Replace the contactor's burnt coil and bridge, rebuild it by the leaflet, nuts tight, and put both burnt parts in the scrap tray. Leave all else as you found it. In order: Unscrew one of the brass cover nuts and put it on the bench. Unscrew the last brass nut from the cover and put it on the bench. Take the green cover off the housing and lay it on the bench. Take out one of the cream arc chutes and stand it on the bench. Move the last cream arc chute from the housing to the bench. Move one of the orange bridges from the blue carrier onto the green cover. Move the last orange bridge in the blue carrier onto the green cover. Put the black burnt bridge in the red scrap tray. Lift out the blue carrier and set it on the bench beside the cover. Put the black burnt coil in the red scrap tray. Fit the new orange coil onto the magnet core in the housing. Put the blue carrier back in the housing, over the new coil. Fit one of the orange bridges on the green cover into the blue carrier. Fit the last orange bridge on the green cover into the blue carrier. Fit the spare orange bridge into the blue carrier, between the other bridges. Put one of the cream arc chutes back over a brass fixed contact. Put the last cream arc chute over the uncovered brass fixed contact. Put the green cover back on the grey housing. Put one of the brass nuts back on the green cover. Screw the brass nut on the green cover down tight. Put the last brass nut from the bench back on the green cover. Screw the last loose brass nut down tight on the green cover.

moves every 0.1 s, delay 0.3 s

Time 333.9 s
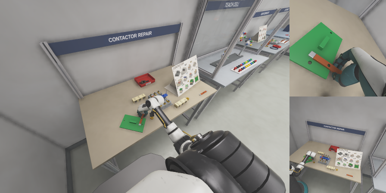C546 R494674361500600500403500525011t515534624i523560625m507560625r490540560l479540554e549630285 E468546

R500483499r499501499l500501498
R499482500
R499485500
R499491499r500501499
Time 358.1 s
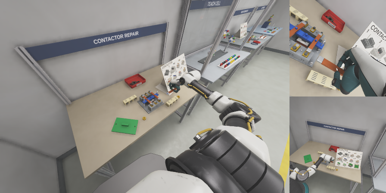C546 R558640399499600500446500584005t517533606i519559608m507545563r490543556l478541551e593587301 E468546

hold
R493498495500498500500
R484498490500495500500
R473497483500492500500
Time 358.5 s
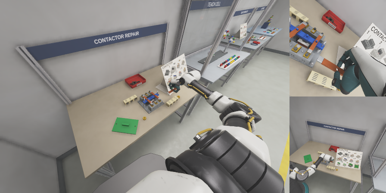C546 R558640399500600500446500584005t517533606i519559608m507545563r490543556l478541551e594587302 E469546

R465498478499489501500
R458498474499486501500
R454498472499485501500
R451498471499484501500
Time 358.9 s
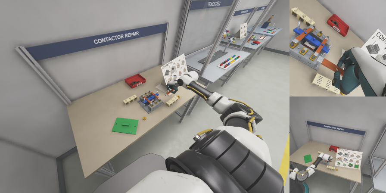C546 R551640395500600500439500579005t517533606i519559608m507545563r490543556l478541551e594587301 E468546

R451498471498484501500
R450498471498484501500
R450498471499484501500
R451498472499484501500
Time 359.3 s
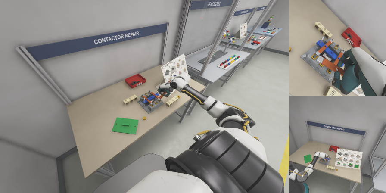C546 R533640384499600498424500565005t517533606i519559608m507545563r490543556l478541551e591593300 E468546

R451498471498484501500
R451498471498484501500
R451499471499484500500
R451499471499484500500
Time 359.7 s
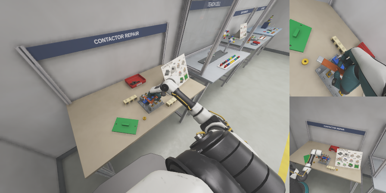C546 R513640373498600496411500546005t517533606i519559608m507545563r490543556l478541551e579608299 E468546

R451498471499484501500
R455499473499484501500
R461503476499484501500
R469514481499489500500
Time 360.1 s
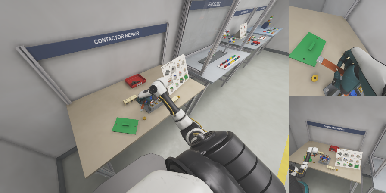C546 R494640361499600494403500525005t517533606i519559608m507545563r490543556l478541551e558621298 E468546

R478524486499494500500
R487533491
R495538496
R499540498
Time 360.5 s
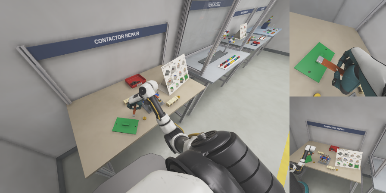C546 R480644353499600492400500507005t517533606i519559608m507545563r490543556l478541551e538628294 E468546

R500538499
R500533499
R499525499
R499512499
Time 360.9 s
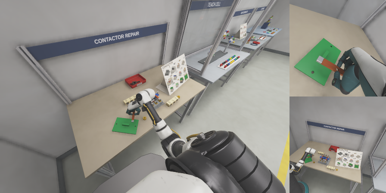C546 R477660352499600492400500506005t517533606i519559608m507545563r490543556l478541551e533631288 E468546

hold
R500498499
hold
hold
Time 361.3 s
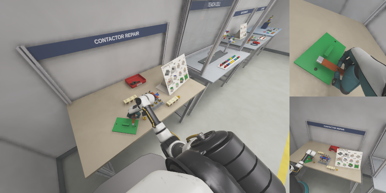C546 R477669352499600492400499506005t517533606i519559608m507545563r490543556l478541551e532632285 E468546

R500506499501505500500
R500514499501509500500
R499516498501508500500
R499512499
R499510499
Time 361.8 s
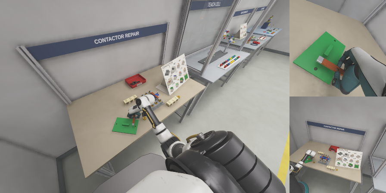C546 R478671352499600493401499510005t517533606i519559608m507545563r490543556l478541551e533632284 E468546

R500508500
R500504500
hold
hold
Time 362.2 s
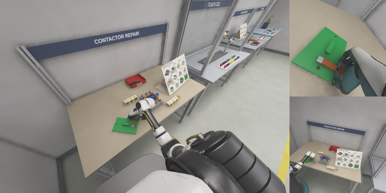C546 R477677352498600493401499515005t517533606i519559608m507545563r490543556l478541551e533633281 E468546

R499499499t500502499i500495498
Rt501500500i500499500
Rt500498500i500502500
Rt500495502i500504500
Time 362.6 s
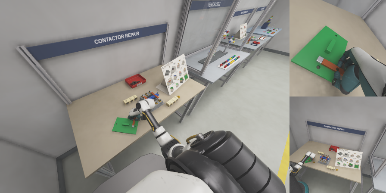C546 R478677352498600493401499515005t517533606i519560608m507545563r490543556l478541551e533633281 E468546

Rt499494501i499507500m500499503r500499502l500499501
Rt499494501m500499506r500497503l501498505
Rt500495499r500498506l500499504
Rm500500506r500499504l500499503
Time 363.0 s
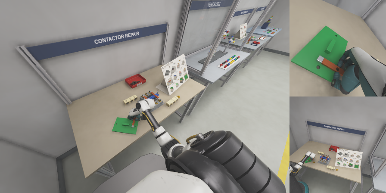C546 R477677352498600493401499515009t517530607i518563608m507545563r490543556l478541551e532633281 E468546

Ri500499500m500500505l500499504
R500499499t500501499i500498499m500499505r500500505l501499504
R500495499t500505499i500495498m500499501r500500503l501500502
R500489499t500508498i501493497m500500497r500501498l501501498
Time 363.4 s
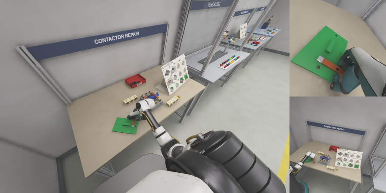C546 R477678352498600493401499515016t517525606i517567608m507544570r490540561l478539555e532633281 E468546

R499481499t501508499i501494498m500500497r500500497
R499477499t500498502i499504502m500500502r500500502l500500502
R499479499m500500502r500499503l500499503
Rt500495501m500500502r500499503l500500502
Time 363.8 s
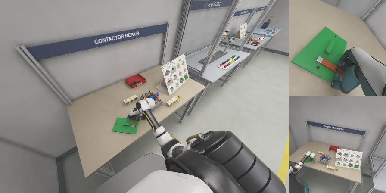C546 R478675352498600493401499515007t517530605i518561605m507544571r490541562l479539557e533633281 E468546

Rm499500502r500500502l500500501
hold
Rm500500501
hold
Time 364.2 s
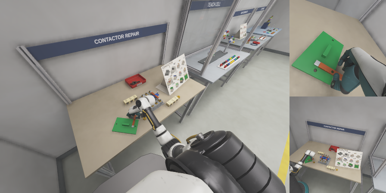C546 R478669352498600493401499515012t517527606i517566608m507543573r490540565l478539559e533633282 E468546

Rt500498505i500504506m500500504
Rt500488514i499515514m499503520
Rt501474517i500530516m498524542
Rt499471512i506532509m500555544
Rt500476504i506518502m501552528
Rt498485499i506507499m502534507
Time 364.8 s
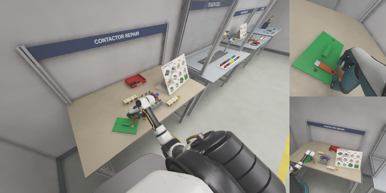C546 R478669352498600493401499515019t518523612i517573616m506543581r490540566l478539560e533633282 E468546

Rt498493499i503503499m501516500
Rt498496499
Rm500505500
R499493499t500516501i500485501m500489500
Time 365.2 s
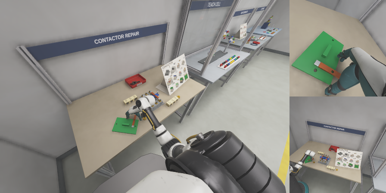C546 R478669352498600493401499515094t517491624i522603625m506598626r490540566l478539560e533633282 E468546

R499484499t500512501
R500478504502500499500t500513500i500487500m500489499
R502477511504500498500t500511500i500489500m500489500
R503486515505500498500t500513500i500488500m500488500
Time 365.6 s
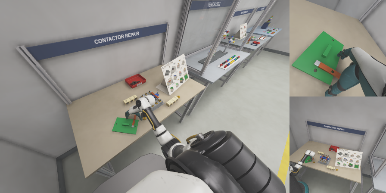C546 R477669352498600493401499515095t515492624i524601625m506603626r490540566l478539560e533633282 E468546

R502500513504499499500t500513500i500488500m500488500
R501509507503499500500t500511500i500488500m500488500
R500506503t500510500i500488500m500488500
Rt500509500i500495500m500488500
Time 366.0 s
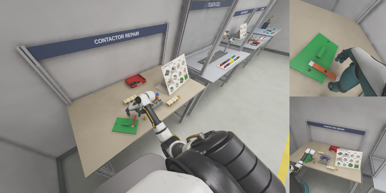C546 R478661356500600498401500515060t515509624i524582625m506586625r490540566l478539560e533632286 E468546

Rt500509500i500495500m500495500
Rt500503500i500497500m500495500
Rt500503500
Rt500503499i499497499m500496499r500500499
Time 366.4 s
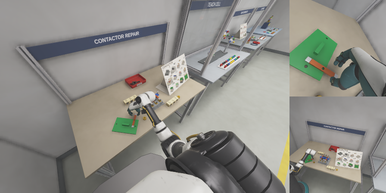C546 R479664358500600500401500514032t515522624i524569625m506571625r490540566l478539560e533632286 E468546

Rt500501500i500499500m500499500
Rt500501500r500500499
Rr500500501
Rr500500501
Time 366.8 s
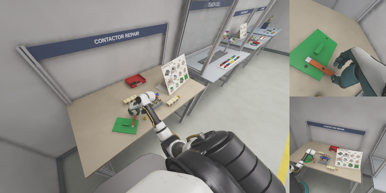C546 R479664358500600500401500514022t515528624i524565625m506566625r490540566l478539560e533632286 E468546

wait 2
R500507498500501500500
R500516498
R500521498
R500518499500501500500
R500514499
R500510499
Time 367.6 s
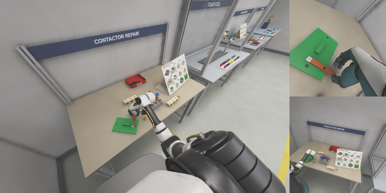C546 R479667358500600500401500515022t515528624i524565625m506566625r490540566l478539560e533632285 E468546

R500504500
hold
hold
R499498499
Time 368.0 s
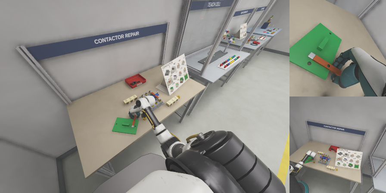C546 R479674358500600500401500516022t515528624i524565625m506566625r490540566l478539560e533632284 E468546

hold
Rt500505500i500495500m500495500
hold
Ri500494500m500495500
Rt500504500i500494500m500495500
Rt500499500i500499500m500497500
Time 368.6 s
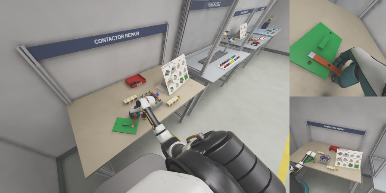C546 R479674358500600500401500516020t515529624i524564626m506565625r490540566l478539560e533632284 E468546

Rt500509497i499495498m500497498r500500499l501500499
Rt501518494i498492496m500494496r500500497l501500497
Rt502524491i498489496m499491495
Ri498489496r500500497l501500497
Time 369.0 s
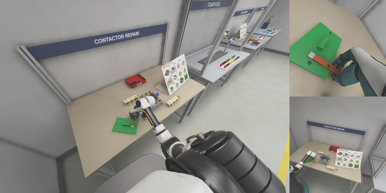C546 R479674358500600500401500516013t515531625i524560626m506560626r490540566l478539560e533632284 E468546

Ri498488496m499490496r500500497l501500497
Rr500500497
Rr500500497l500500498
R499496499m500490495r500500497l500500498
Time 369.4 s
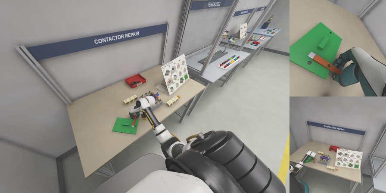C546 R479674358500600500401500516011t515534624i524559625m506560625r490540563l479539557e533632284 E468546

R500492499
R500488499
R500485499r500501498l500501499
R499483499
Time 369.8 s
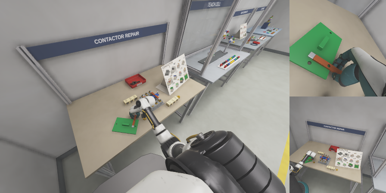C546 R479674358500600500401500516010t515534624i524559626m506560625r490540559l479539554e533632284 E468546

R499482499
R499484499t503522492r499501499l500501499
hold
hold
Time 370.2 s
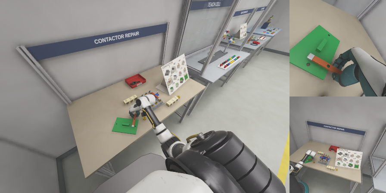C546 R479669358500600500401500516010t515534624i524559626m506559625r491540557l479540552e533632284 E468546

Rm499491496r500502499l500501499
hold
R500496499
R500486499
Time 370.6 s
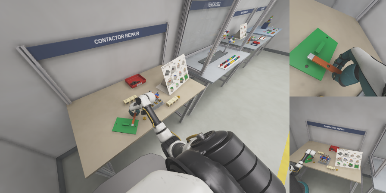C546 R479666358500600500401500516010t515534624i524559626m506559625r490541557l478541551e533632285 E468546

R499474499
R499461499
R499454499
R502455502
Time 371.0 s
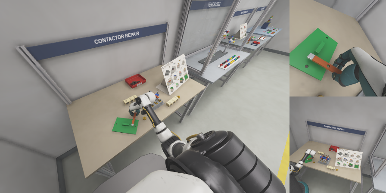C546 R479664358500600500401500516010t515534624i524559626m506559625r490543556l478542550e533632285 E468546

R506462505
R508472507499505500500
R508483506499511500500
R507491505500516500500
